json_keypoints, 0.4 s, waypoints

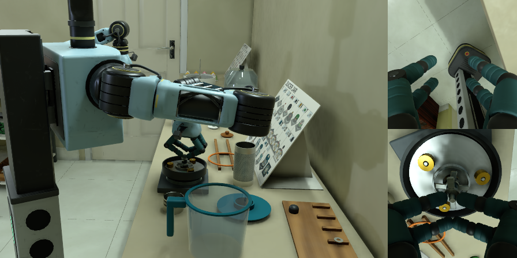R 335 -44 80, 7 11 -99, -68 73 3, 9, tips 19 -13 110, 19 12 107, -19 6 108, -19 -6 108. L 289 392 215, 0 0 -100, 47 -88 0, 42, tips 18 29 131, 19 -29 131, -19 -29 131, -19 29 131. Base. Camera -199 -992 521, 48 82 -31, 87 -50 2
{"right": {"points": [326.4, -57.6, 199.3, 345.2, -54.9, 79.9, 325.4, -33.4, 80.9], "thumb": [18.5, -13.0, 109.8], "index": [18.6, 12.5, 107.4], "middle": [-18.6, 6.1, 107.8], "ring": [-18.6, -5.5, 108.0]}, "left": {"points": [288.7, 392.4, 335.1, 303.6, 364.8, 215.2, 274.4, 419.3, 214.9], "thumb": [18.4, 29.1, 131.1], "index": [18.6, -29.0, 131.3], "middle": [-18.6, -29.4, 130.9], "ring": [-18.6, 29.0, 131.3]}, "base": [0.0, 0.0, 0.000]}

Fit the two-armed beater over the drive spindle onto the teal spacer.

{"right": {"points": [326.2, -57.7, 196.2, 348.2, -58.6, 76.7, 321.8, -29.9, 78.0], "thumb": [18.5, -19.0, 109.5], "index": [18.6, 17.8, 107.5], "middle": [-18.6, 11.8, 108.1], "ring": [-18.6, -11.3, 108.3]}, "left": {"points": [289.5, 393.3, 335.2, 303.7, 363.9, 215.6, 274.1, 419.0, 214.9], "thumb": [18.4, 29.1, 131.2], "index": [18.6, -29.2, 131.5], "middle": [-18.6, -30.0, 131.3]}, "base": [0.1, -0.1, 0.000]}
